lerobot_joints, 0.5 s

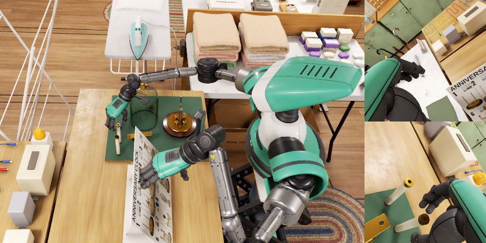R joints 68 47 -65 66 90 -54 -32, 628 -277 130, 0 0 -100, 76 65 0, 40, tips 15 17 124, 23 74 125, 6 72 125, -9 40 66, -21 39 59. L joints 89 53 -36 113 74 -115 45, 436 240 492, 0 0 -100, -100 0 0, 96, tips 15 12 123, 21 -106 124, 4 -106 125, -13 -107 122, -28 -104 102. Torso joints 292. Base. Camera 473 801 1336, -8 -67 -73, -100 4 7
{"right_j1.pos": 68.2, "right_j2.pos": 47.0, "right_j3.pos": -65.0, "right_j4.pos": 65.8, "right_j5.pos": 90.2, "right_j6.pos": -54.5, "right_j7.pos": -31.7, "right_grip.pos": 42, "right_thumb_x.pos": 15.2, "right_thumb_y.pos": 17.4, "right_thumb_z.pos": 124.5, "right_index_x.pos": 23.3, "right_index_y.pos": 73.7, "right_index_z.pos": 125.5, "right_middle_x.pos": 6.3, "right_middle_y.pos": 71.5, "right_middle_z.pos": 125.2, "right_ring_x.pos": -9.5, "right_ring_y.pos": 40.4, "right_ring_z.pos": 65.8, "right_little_x.pos": -21.4, "right_little_y.pos": 38.6, "right_little_z.pos": 59.3, "left_j1.pos": 89.3, "left_j2.pos": 53.2, "left_j3.pos": -35.7, "left_j4.pos": 113.3, "left_j5.pos": 73.5, "left_j6.pos": -114.9, "left_j7.pos": 44.7, "left_grip.pos": 100, "left_thumb_x.pos": 15.0, "left_thumb_y.pos": 12.0, "left_thumb_z.pos": 123.1, "left_index_x.pos": 21.1, "left_index_y.pos": -105.7, "left_index_z.pos": 124.2, "left_middle_x.pos": 4.0, "left_middle_y.pos": -106.2, "left_middle_z.pos": 125.3, "left_ring_x.pos": -12.5, "left_ring_y.pos": -106.9, "left_ring_z.pos": 121.5, "left_little_x.pos": -28.1, "left_little_y.pos": -104.4, "left_little_z.pos": 102.2, "t1.pos": 291.7, "forward.pos": 0.0, "left.pos": 0.0, "turn_left.pos": 0.0}

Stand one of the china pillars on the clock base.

{"right_j1.pos": 68.1, "right_j2.pos": 47.0, "right_j3.pos": -65.0, "right_j4.pos": 65.6, "right_j5.pos": 90.2, "right_j6.pos": -54.3, "right_j7.pos": -31.8, "right_grip.pos": 25, "right_thumb_x.pos": 15.2, "right_thumb_y.pos": 26.0, "right_thumb_z.pos": 124.5, "right_index_x.pos": 23.3, "right_index_y.pos": 64.4, "right_index_z.pos": 125.5, "right_middle_x.pos": 6.3, "right_middle_y.pos": 62.2, "right_middle_z.pos": 125.2, "right_ring_x.pos": -9.5, "right_ring_y.pos": 40.8, "right_ring_z.pos": 65.3, "right_little_x.pos": -21.3, "right_little_y.pos": 38.6, "right_little_z.pos": 59.4, "left_j1.pos": 89.4, "left_j2.pos": 53.2, "left_j3.pos": -35.8, "left_j4.pos": 113.2, "left_j5.pos": 73.5, "left_j6.pos": -114.9, "left_j7.pos": 44.7, "left_grip.pos": 100, "left_thumb_x.pos": 15.0, "left_thumb_y.pos": 12.0, "left_thumb_z.pos": 123.1, "left_index_x.pos": 21.1, "left_index_y.pos": -105.7, "left_index_z.pos": 124.2, "left_middle_x.pos": 4.0, "left_middle_y.pos": -106.2, "left_middle_z.pos": 125.3, "left_ring_x.pos": -12.5, "left_ring_y.pos": -106.9, "left_ring_z.pos": 121.5, "left_little_x.pos": -28.1, "left_little_y.pos": -104.4, "left_little_z.pos": 102.2, "t1.pos": 291.7, "forward.pos": 0.0, "left.pos": 0.1, "turn_left.pos": 0.0}
